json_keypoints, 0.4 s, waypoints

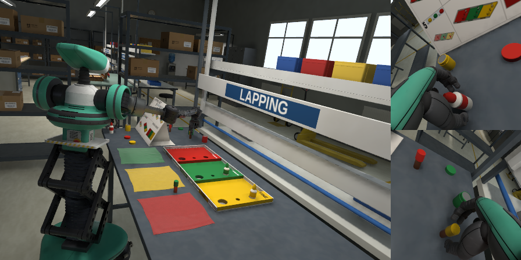R 581 -580 901, 1 1 -100, 99 13 1, 40, tips 15 20 124, 24 74 125, 6 74 125, -10 40 66, -21 39 59. L 465 4 894, -1 -1 -100, -76 65 0, 50, tips 15 -14 124, 24 -79 125, 6 -80 125, -10 -40 66, -21 -39 60. Base. Camera -1401 -720 1491, 96 5 -27, 9 -99 11
{"right": {"points": [580.1, -581.5, 1021.2, 551.7, -584.1, 900.9, 610.7, -576.2, 901.5], "thumb": [15.2, 19.7, 123.9], "index": [23.6, 74.2, 125.4], "middle": [5.9, 74.3, 125.0], "ring": [-9.9, 40.2, 66.0], "little": [-20.9, 39.1, 59.1]}, "left": {"points": [465.3, 4.2, 1014.1, 438.0, 26.4, 894.2, 491.0, -19.3, 894.1], "thumb": [14.9, -14.5, 124.4], "index": [23.7, -79.3, 125.4], "middle": [6.1, -79.5, 125.4], "ring": [-9.8, -40.2, 66.1], "little": [-21.5, -39.0, 59.8]}, "base": [0.0, 0.0, 0.000]}

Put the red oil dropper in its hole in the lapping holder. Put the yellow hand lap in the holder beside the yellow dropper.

{"right": {"points": [579.3, -581.4, 1021.4, 555.3, -583.4, 901.1, 605.6, -576.6, 901.7], "thumb": [15.2, 23.7, 123.9], "index": [23.6, 69.2, 125.4], "middle": [5.9, 69.3, 125.0], "ring": [-9.9, 40.2, 66.2], "little": [-21.3, 39.0, 59.2]}, "left": {"points": [465.4, 4.2, 1014.4, 441.9, 23.1, 894.4, 487.5, -16.2, 894.3], "thumb": [14.9, -19.5, 124.4], "index": [23.7, -74.3, 125.4], "middle": [6.1, -74.5, 125.4], "ring": [-9.9, -40.3, 65.4], "little": [-20.5, -38.9, 59.4]}}
